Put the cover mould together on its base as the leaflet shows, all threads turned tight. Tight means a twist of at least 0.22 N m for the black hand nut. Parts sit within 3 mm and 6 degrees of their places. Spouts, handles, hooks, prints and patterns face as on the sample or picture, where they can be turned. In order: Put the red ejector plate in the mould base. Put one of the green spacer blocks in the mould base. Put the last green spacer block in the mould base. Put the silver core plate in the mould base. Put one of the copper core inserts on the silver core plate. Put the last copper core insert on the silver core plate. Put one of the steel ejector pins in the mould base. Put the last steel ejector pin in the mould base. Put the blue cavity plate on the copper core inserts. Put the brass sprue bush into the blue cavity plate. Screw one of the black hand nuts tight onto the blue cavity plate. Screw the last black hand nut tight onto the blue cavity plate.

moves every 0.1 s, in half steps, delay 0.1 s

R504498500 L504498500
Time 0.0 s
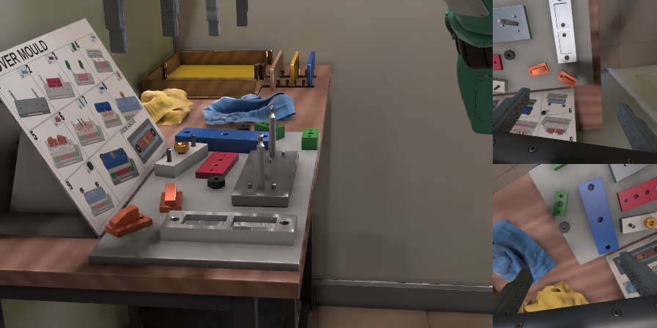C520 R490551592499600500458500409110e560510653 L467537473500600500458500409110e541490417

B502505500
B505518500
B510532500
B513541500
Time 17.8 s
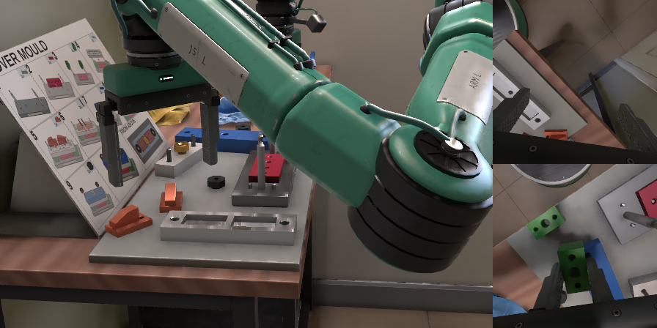C520 R512580569499600500453499412029e554519653 L475569440500600500415500448110e537554384

R492458427500466500500e461478439
R492474431498468500500e465486442
R495490443498474500500
R497502459500482502500
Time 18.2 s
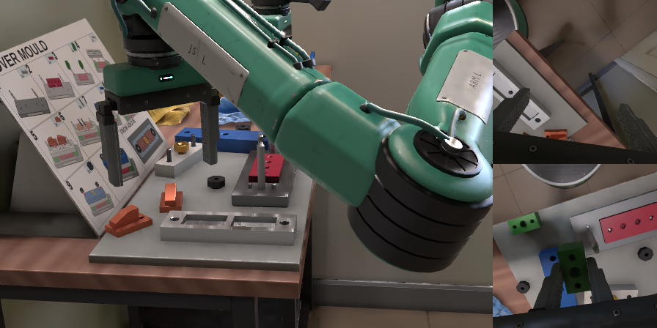C520 R510570553500600499477499403029e545514639 L475569440500600500415500448110e537554384

R500506480500490502500
R503508492
hold
hold
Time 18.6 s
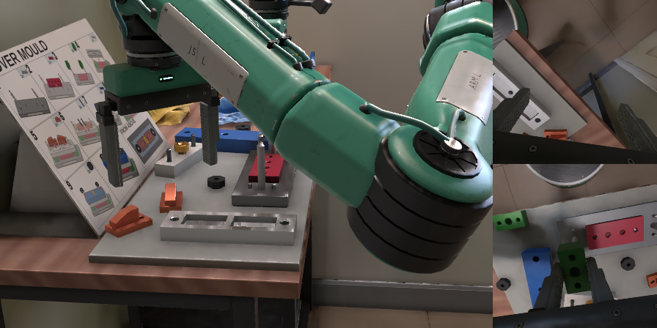C520 R509572547499600499486499401029e542515634 L475569440500600500415500448110e537554384

R502498500
hold
R504500500500498500500
R504512500
R504526500
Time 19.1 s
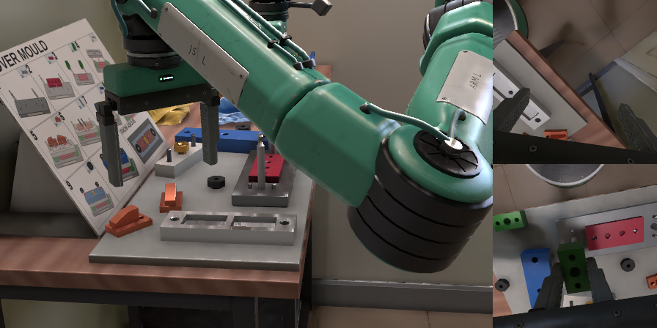C520 R509573546499600499486499401029e542515634 L475569440500600500415500448110e537554384

R504538500
R504546500
R504550500
R504552500
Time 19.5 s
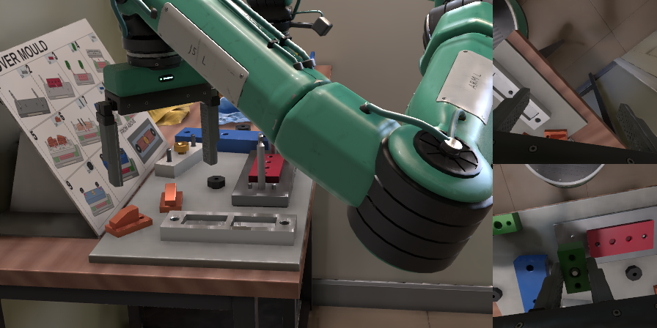C520 R509582546499600499487499401029e541520634 L475569440500600500415500448110e537554384

R504552500
R504552500
R504542500
R504530500
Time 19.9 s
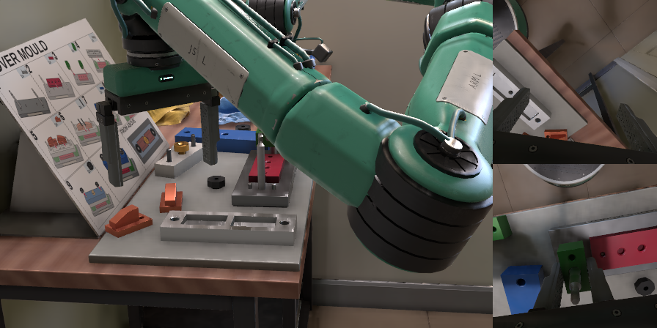C520 R509593546499600499486499401029e540526634 L475569440500600500415500448110e537554384

R504522500
R504520500
hold
R504506500
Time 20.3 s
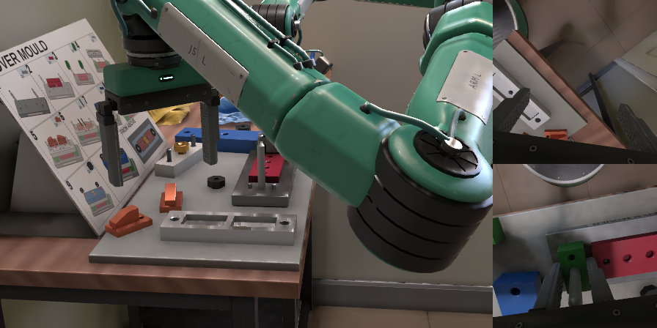C520 R509597546499600499486499401029e539529634 L475569440500600500415500448110e537554384

hold
hold
R504502500
R504500500500500500512
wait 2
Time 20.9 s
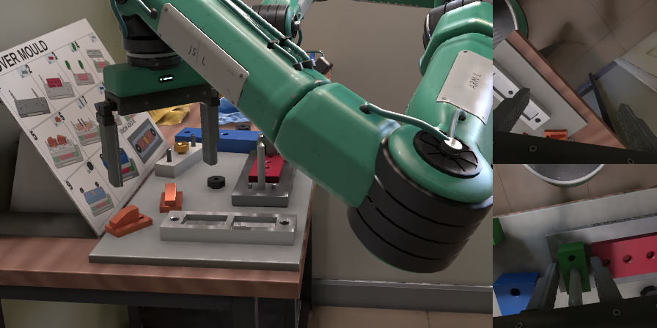C520 R509597546499600500486499401041e539529634 L475569440500600500415500448110e537554384

R502496502
hold
hold
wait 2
R502486500
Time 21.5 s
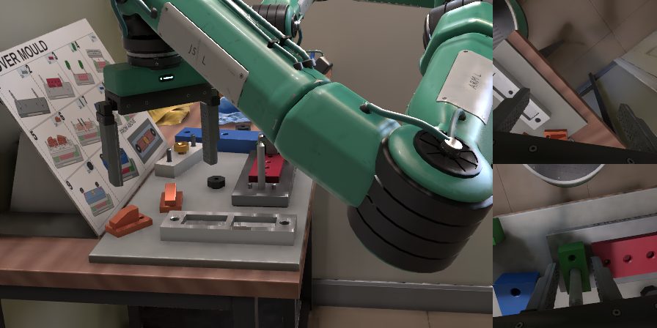C520 R509597546499600499486499401041e539529634 L475569440500600500415500448110e537554384

R502472500
R504452500
R504432500e504462498
R502424502e506454499
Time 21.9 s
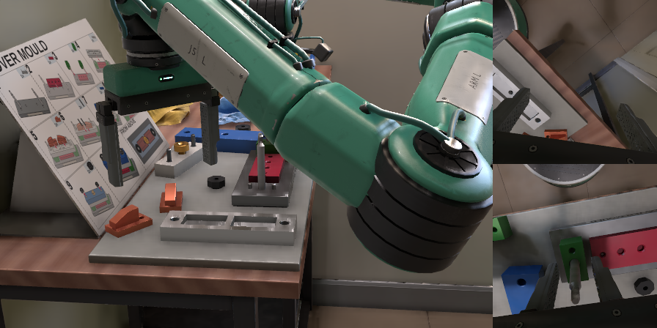C520 R509589546499600499486499401041e540526634 L475569440500600500415500448110e537554384

R502426502
R505442507
R512460516500500500509
R526480535
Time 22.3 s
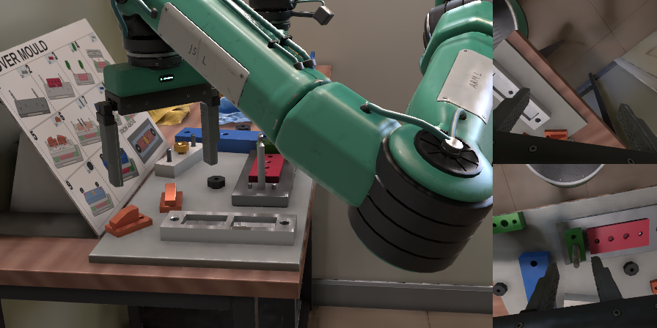C520 R510575547499600499487499401041e542517635 L475569440500600500415500448110e537554384

R538496555500500500523
R548514568
R554528575500502500506
R554544575
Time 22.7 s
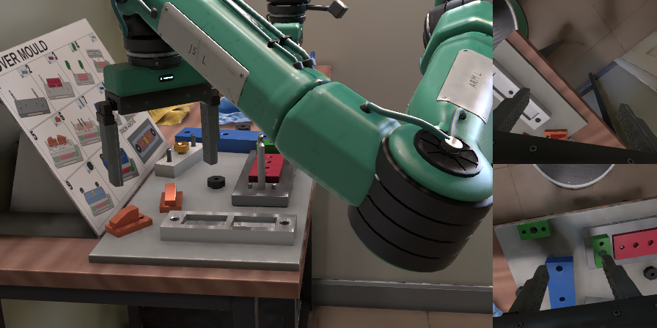C520 R518576560499600499486499401074e549517646 L475569440500600500415500448110e537554384

R550556568e547530560
R538560551e535528542
R525556531
R514542516
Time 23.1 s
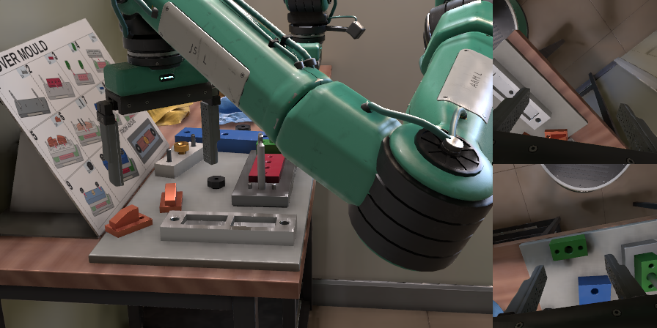C520 R527588573499600499486499401074e559523659 L475569440500600500415500448110e537554384

R505524507
R502510502
R502502500
hold
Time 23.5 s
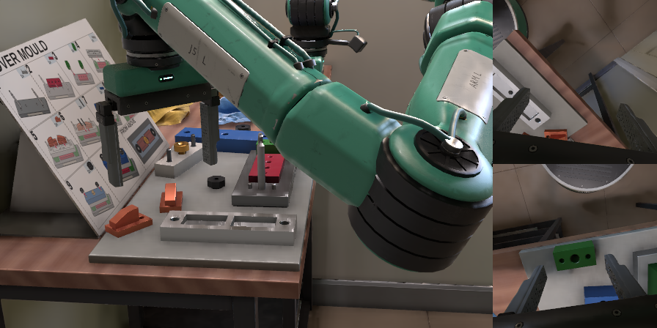C520 R528593574499600500486499401074e560527661 L475569440500600500415500448110e537554384

hold
R502516500502502500500
R502532500
R502538502
R502532502
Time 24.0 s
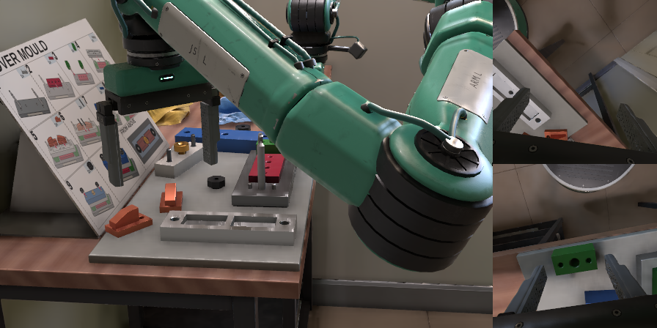C520 R528597574499600501485501401074e559529660 L475569440500600500415500448110e537554384

R502518500
hold
hold
R504498500500500500460
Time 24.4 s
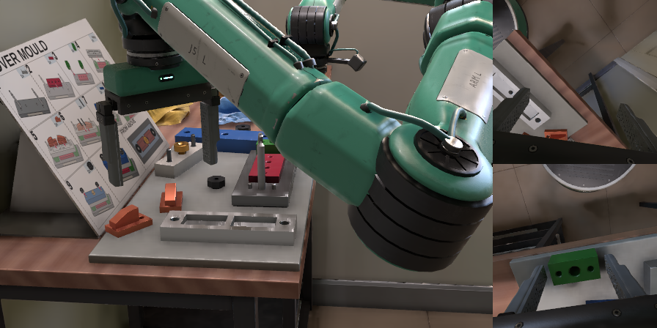C520 R528602574499600501485500401074e559532660 L475569440500600500415500448110e537554384

R504498502500500500460
R502498502500500500460
R502500500500500500490
R502498500500500502490
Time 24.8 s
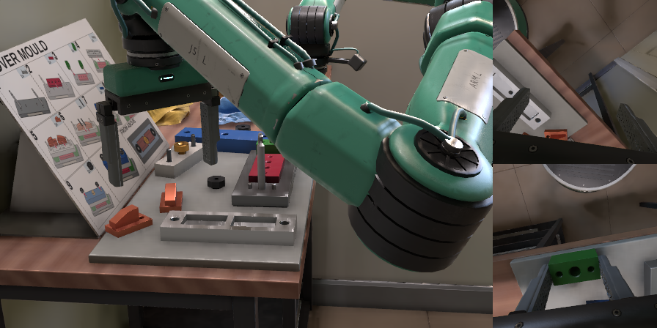C520 R528602574499600501485501401058e559532660 L475569440500600500415500448110e537554384

R502494500500500502490
R502488500500500500500
R502480500
R502474500
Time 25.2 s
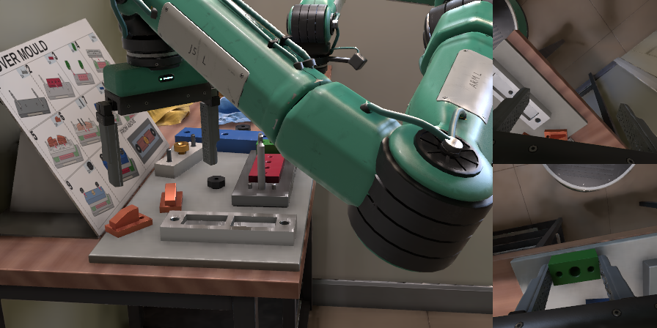C520 R528601574499600501485500401058e559532660 L475569440500600500415500448110e537554384

R504474502
R502476502
R502486500
hold
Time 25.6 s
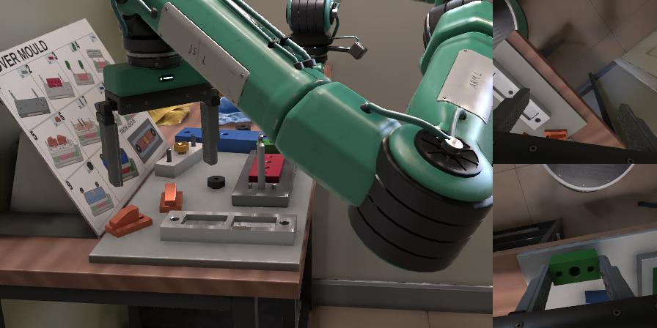C520 R528596574499600501485500401058e559529660 L475569440500600500415500448110e537554384

hold
hold
R502486498500502500500
R499472492500506500500
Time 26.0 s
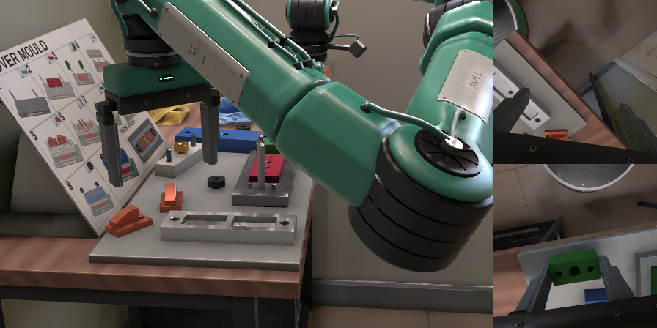C520 R528595574499600501485500401058e559529660 L475569440500600500415500448110e537554384

R494454481500512500500e486468480
R490438469500520500500
R485426454500532500500
R480426443500540500500
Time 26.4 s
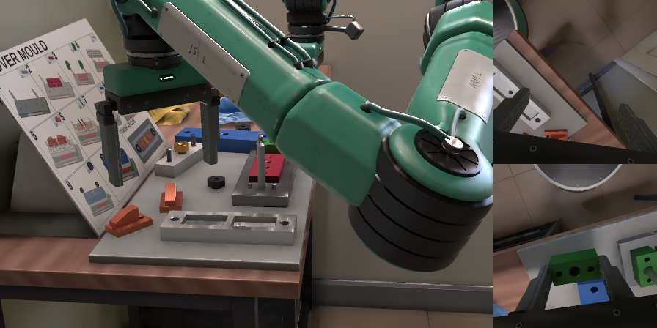C520 R526584568499600501472501404058e557522657 L475569440500600500415500448110e537554384

R476434431502546500500
R473446422502552502500
R471464418500554502500e459462421
R471482418500556502500
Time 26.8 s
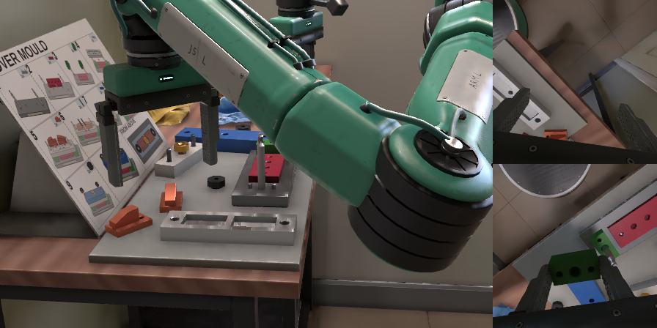C520 R520571552499600502439501421058e548512642 L475569440500600500415500448110e537554384

R473494420500556502500
R473498420500556502500
R471498418500556500500
R471498418500556502500
